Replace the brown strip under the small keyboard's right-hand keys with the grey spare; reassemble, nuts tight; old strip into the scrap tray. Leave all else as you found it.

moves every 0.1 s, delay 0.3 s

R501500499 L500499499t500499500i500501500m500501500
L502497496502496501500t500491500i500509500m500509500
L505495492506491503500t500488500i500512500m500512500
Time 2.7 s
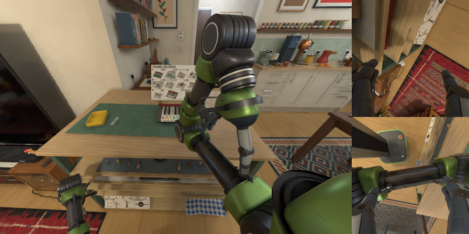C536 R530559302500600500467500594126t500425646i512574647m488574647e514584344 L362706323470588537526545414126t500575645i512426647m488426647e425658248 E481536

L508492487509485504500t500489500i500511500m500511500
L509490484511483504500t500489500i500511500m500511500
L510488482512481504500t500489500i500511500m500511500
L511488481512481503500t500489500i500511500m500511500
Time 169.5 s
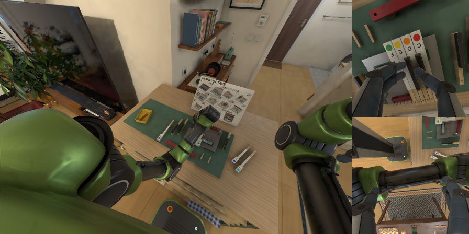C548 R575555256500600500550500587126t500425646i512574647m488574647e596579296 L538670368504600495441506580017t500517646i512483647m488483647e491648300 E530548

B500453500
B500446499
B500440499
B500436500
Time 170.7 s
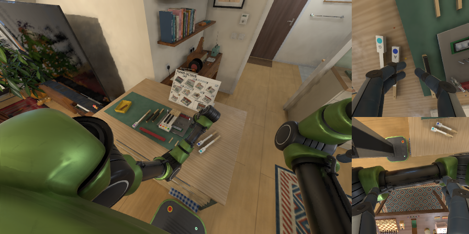C548 R575555256500600500550500587126t500425646i512574647m488574647e598579296 L537670369504600495441506580017t500517646i512483647m488483647e492648299 E530548

B500471500
B500482500
B500492500
hold
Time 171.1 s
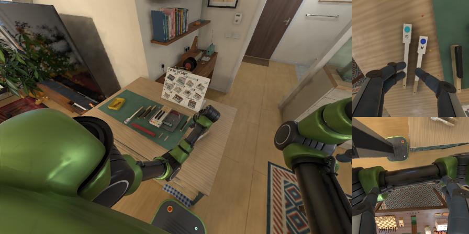C548 R574555256500600500550500587126t500425646i512574647m488574647e595579297 L537671369503600495441506580017t500517646i512483647m488483647e490648300 E530548

hold
hold
hold
hold
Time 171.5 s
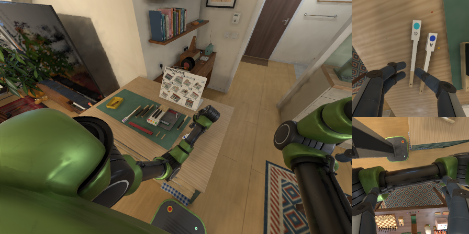C548 R574555257500600500550500587126t500425646i512574647m488574647e594579298 L537671369504600495441506580017t500517646i512483647m488483647e489648301 E530548

L500506499
L499513500
L498521501500499500500
L499524501
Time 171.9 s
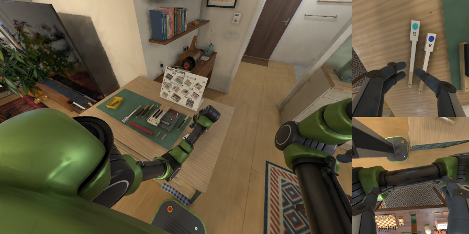C548 R575555256500600500550500587126t500425646i512574647m488574647e596579297 L538671369504600495441506580017t500517646i512483647m488483647e490648300 E530548

L499525500
L499525499
L499522499
L499519499
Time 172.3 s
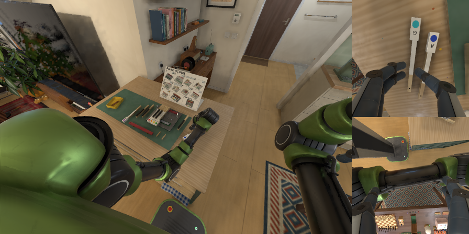C548 R575555256500600500550500587126t500425646i512574647m488574647e596579297 L538677369504600495440506580017t500517646i512483647m488483647e489649299 E530548

L500514499
L500511499
hold
hold
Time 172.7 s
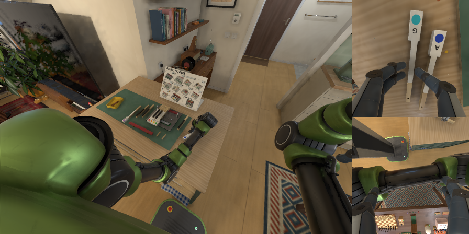C548 R575555256500600500550500587126t500425646i512574647m488574647e596579297 L538686369504600495440506580017t500517646i512483647m488483647e487650298 E530548

L499500499
hold
hold
Lt500495500i500505500m500505500
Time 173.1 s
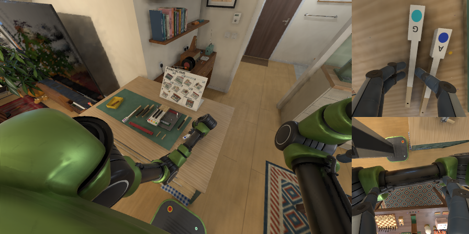C548 R575555256500600500550500587126t500425646i512574647m488574647e596579297 L538688369504600495440506580017t500517646i512483647m488483647e487651297 E530548

hold
Lt500495500i500505500m500506500
Lt500499500i500505500m500503500
Lt500497499i500502499m500503499
Lt500492496i500505497m500506497
Lt500487494i500508496m500509496
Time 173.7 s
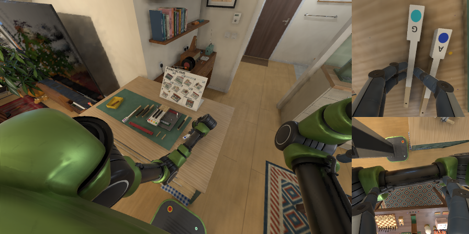C548 R575555256500600500550500587126t500425646i512574647m488574647e596579297 L538688369504600495440506580010t500514646i512487647m488487647e487651297 E530548

Lt500486494i500510496m500510496
L499498500
L499496500t500488495
L499494499
L500492499
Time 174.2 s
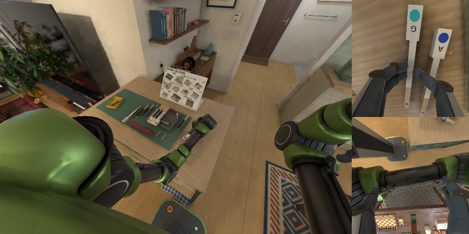C548 R575555256500600500550500587126t500425646i512574647m488574647e596579297 L538688369504600495440506580007t500512645i512488646m488488647e487651297 E530548

L500488499
L500483499
L499477499
L499472500
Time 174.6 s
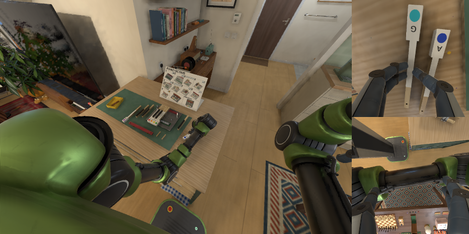C548 R575555256500600500550500587126t500425646i512574647m488574647e596579297 L538686369504600495440506580007t500512645i512488646m488488647e487650298 E530548

L494467503500499500500
L486465509500497500500
L474469518500494500500
L462476527500492500500
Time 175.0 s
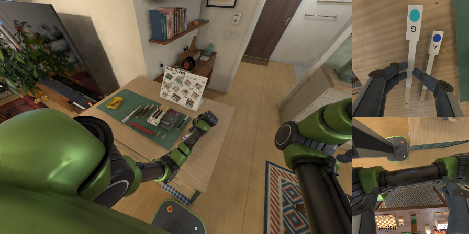C548 R575555256500600500550500587126t500425646i512574647m488574647e596579297 L538680369504600495440506580007t500512645i512488646m488488647e488650299 E530548

L454486533499490501500
L449493536499489501500
L448497538500489501500
L447499538501489500500
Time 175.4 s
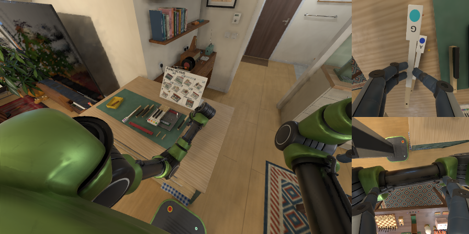C548 R575555256500600500550500587126t500425646i512574647m488574647e596579297 L530669375504600496436506576007t500512645i512488646m488488647e488648303 E530548

L447499537500488500500
L448499537500488500500
L449499537500489501500
L451499535501489501500
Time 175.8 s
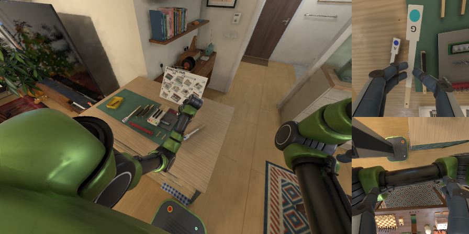C548 R575555256500600500550500587126t500425646i512574647m488574647e596579296 L510667389505600496425506566007t500512645i512488646m488488647e482646312 E530548

L455500532501490501500
L459501529501491500500
L465503524500492500500
L472505520500494500500m500511495
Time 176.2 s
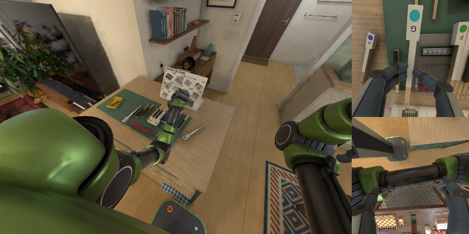C548 R575555256500600500550500587126t500425646i512574647m488574647e596579296 L493667402505600496417506555007t500512645i512488646m488488647e477642320 E530548

L480508513501496501500
L489511507501498501500
L495509502
L499505500
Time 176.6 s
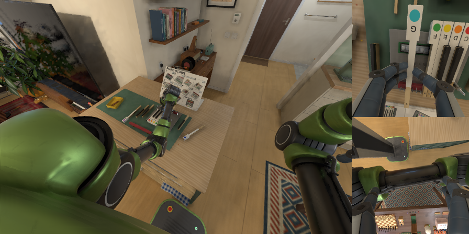C548 R575555256500600500550500587126t500425646i512574647m488574647e596579296 L482669410505600496412507547007t500512645i512488646m488488647e473639325 E530548

L500501499
hold
hold
hold
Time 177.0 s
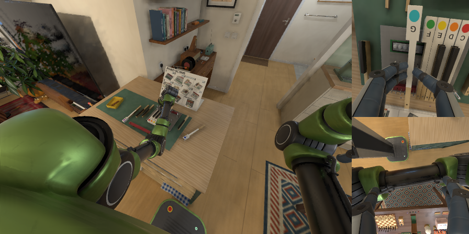C548 R575555256500600500550500587126t500425646i512574647m488574647e596579296 L479672412505600496411506546007t500512645i512488646m488488646e472639325 E530548

hold
L501499498
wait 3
L498500500499500498500
L496501501499500496500
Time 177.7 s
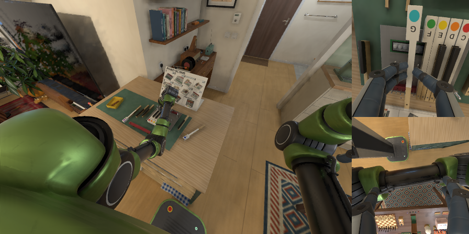C548 R575555256500600500550500587126t500425646i512574647m488574647e596579296 L479672412505600497411506546007t500512645i512488646m488488646e472639325 E530548

L496502501
L498502500
hold
hold
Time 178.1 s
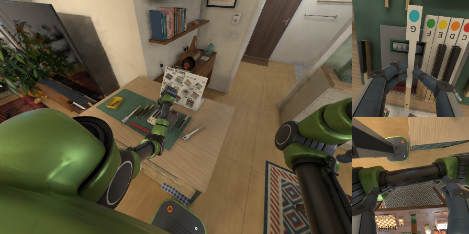C548 R575555256500600500550500587126t500425646i512574647m488574647e596579296 L479673413507600496412508546007t500512645i512488646m488488646e472639326 E530548

hold
L500500499
L500501499
L500502499499501500500
L500503499
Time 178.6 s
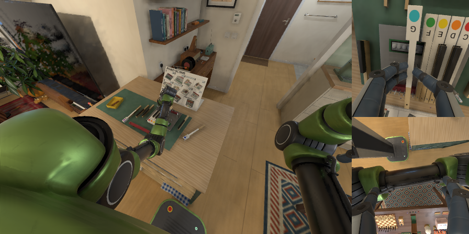C548 R575555256500600500550500587126t500425646i512574647m488574647e596579296 L478674413508600496412509546007t500512645i512488646m488488646e471639326 E530548

L500504499
L500505499
L499506499501500500500
L499506499501501500500
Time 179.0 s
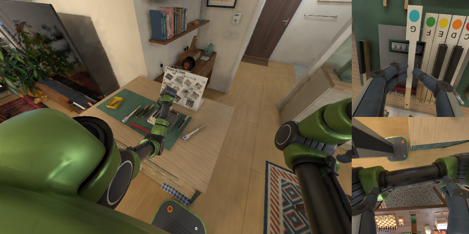C548 R575555256500600500550500587126t500425646i512574647m488574647e596579296 L479675413508600495412510547007t500512645i512488646m488488646e471639326 E530548

L499506499
L499505499501502500500
hold
L499501499
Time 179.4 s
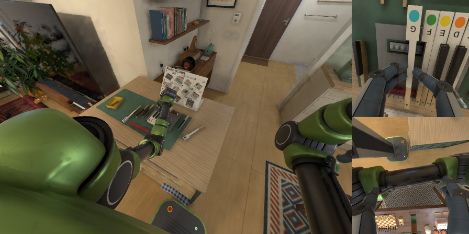C548 R575555256500600500550500587126t500425646i512574647m488574647e596579296 L478677413508600495412509547007t500512645i512488646m488488646e471640325 E530548

hold
Lt500489496i500511496m500510496
hold
Lt500492497i500508497m500508497
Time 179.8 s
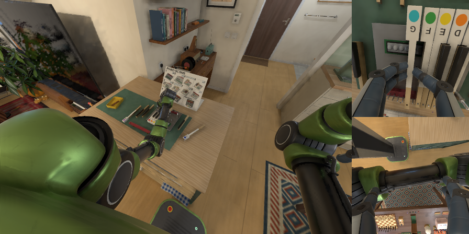C548 R575555256500600500550500587126t500425646i512574647m488574647e596579297 L478678414508600496413509549007t500512645i512488646m488488646e471640325 E530548

L500499499t500497499i500503499m500503499
Lt500501500i500499500m500499500
L500497499t500502500i500498500m500498500
L500496499t500504500i500497500m500497500
L499492499t500504500i500497500m500497500
L500488499
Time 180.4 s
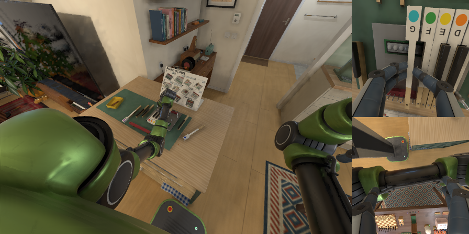C548 R575555256500600500550500587126t500425646i512574647m488574647e596579297 L478678413508600496413509548009t500512645i512486647m488487647e471640325 E530548

L501483498t500502500
L504479496500501500500t500502500
L514479491500503500500
L526482485500505500500
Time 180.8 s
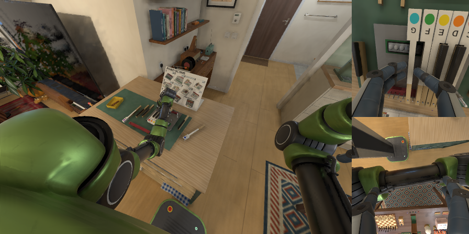C548 R575555256500600500550500587126t500425646i512574647m488574647e596579296 L478676413508600496413509549015t500516645i512483647m488484647e471640325 E530548

L539488478500508500500t500501501
L547492473500510501500
L553496469500511501500
L555497468500512501500
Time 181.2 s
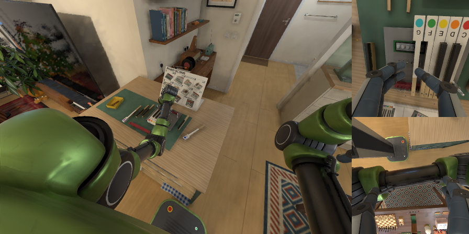C548 R575555256500600500550500587126t500425646i512574647m488574647e596579296 L482670411508600496414509551018t500518645i512483647m488483647e473640325 E530548

L556499467500512500500
L556499468500512500500
L557500468500512500500
L556501468500512500500
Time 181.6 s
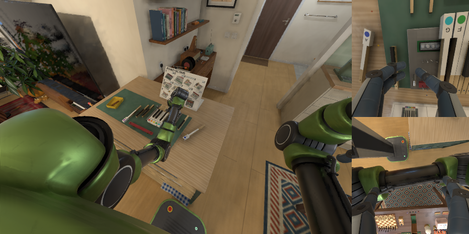C548 R575555256500600500550500587126t500425646i512574647m488574647e596579296 L499668402506600495421508561019t500519646i512483647m488483647e479642319 E530548

L554505469501511500500
L549511471501510500500
L539520477500508500500
L528526483500506500500
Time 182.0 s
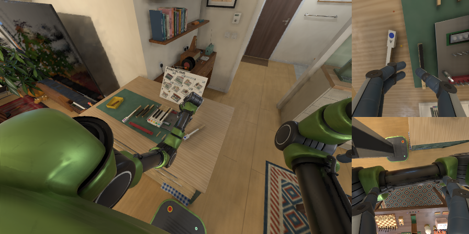C548 R575555256500600500550500587126t500425646i512574647m488574647e596579296 L519668391505600495431507572019t500519646i512483647m488483647e486644313 E530548

L516527490
L507524494500502499500
L502515497
hold
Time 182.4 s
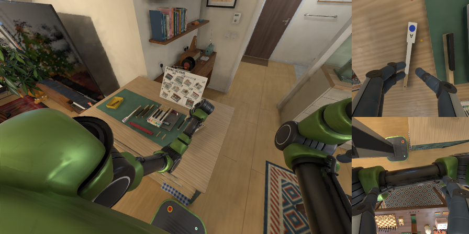C548 R575555256500600500550500587126t500425646i512574647m488574647e596579297 L535675382503600495440506580019t500519646i512483647m488483647e491645307 E530548

hold
hold
hold
hold
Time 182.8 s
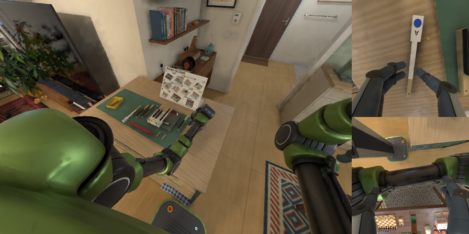C548 R575555256500600500550500587126t500425646i512574647m488574647e596579296 L536680381504600495441507580019t500519646i512483647m488483647e491646306 E530548

L499500500
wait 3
L499505500t500499500i500501500
L499511500
L499515500
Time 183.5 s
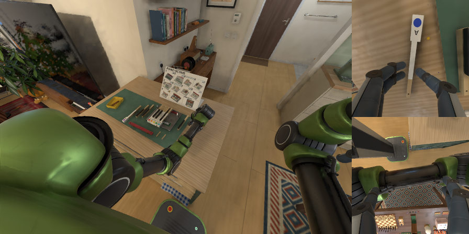C548 R575555256500600500550500587126t500425646i512574647m488574647e596579297 L536681381504600495441507580019t500519646i512483647m488483647e490646306 E530548

L499515500
L499513500
L499510500
L499506499
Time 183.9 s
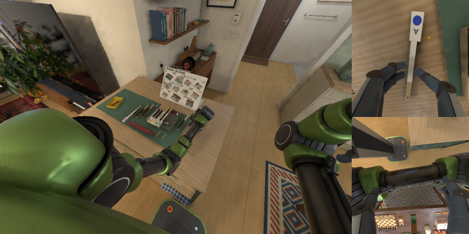C548 R575555256500600500550500587126t500425646i512574647m488574647e596579297 L536684382504600495441507580017t500518646i512483647m488483647e490646306 E530548

hold
hold
hold
Lt500495500i500505500m500505500
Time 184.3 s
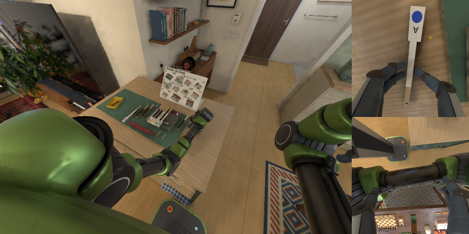C548 R575555256500600500550500587126t500425646i512574647m488574647e596579297 L536688382504600495441507580017t500518646i512483647m488483647e490646305 E530548

Lt500494500i500506500m500506500
Lt500494500i500506500
Li500506500m500506500
Lt500496498i500504498m500503498
Lt500491496i500507497m500506497
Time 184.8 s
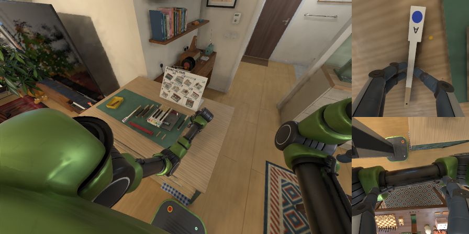C548 R575555256500600500550500587126t500425646i512574647m488574647e596579297 L536688382504600495441507580009t500514646i512487648m488487648e489647305 E530548

Lt500486493i500510495m500509495
Lm500510496
Li500511495
L500497499
L500495499
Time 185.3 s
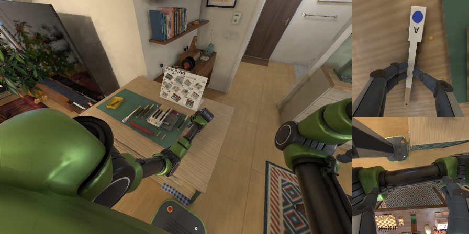C548 R575555256500600500550500587126t500425646i512574647m488574647e596579296 L536688382504600495441507580007t500512645i512488647m488488646e489647305 E530548

L500492499
L499490499
L499486499
L499482499500500501500
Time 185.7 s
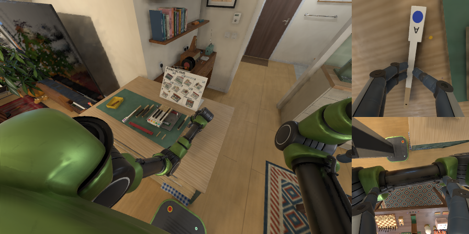C548 R575555256500600500550500587126t500425646i512574647m488574647e596579297 L536687382504600495441507580007t500512645i512488647m488488646e490647305 E530548

L499475500
L498470500
L491466504500498500500
L481465509500495500500
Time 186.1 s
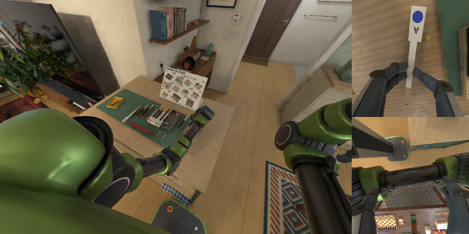C548 R575555256500600500550500587126t500425646i512574647m488574647e596579297 L536681382503600495441506580007t500512645i512488647m488488646e490646306 E530548

L467472517500492500500
L455480523500489500500
L448489527500487500500
L445495528500486500500
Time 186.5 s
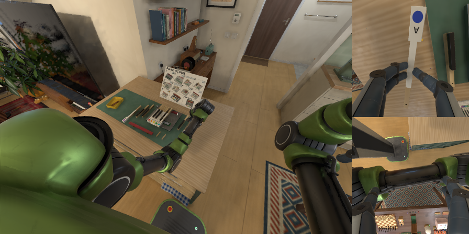C548 R575555256500600500550500587126t500425646i512574647m488574647e596579297 L532671384504600495438506578007t500512645i512488647m488488646e491644308 E530548

L444498529500486501500
L444499529500486501500
L446499528500487501500
L449500526500487500500
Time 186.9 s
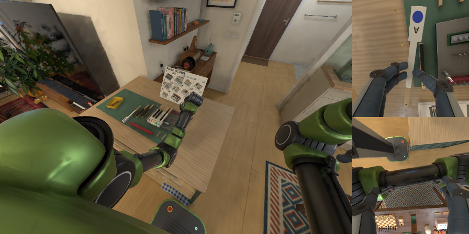C548 R575555256500600500550500587126t500425646i512574647m488574647e596579296 L512667395505600496425506566007t500512645i512488647m488488646e484643315 E530548

L454500523500489500500
L460502519500490500500
L467505516500492501500
L475507512501493501500
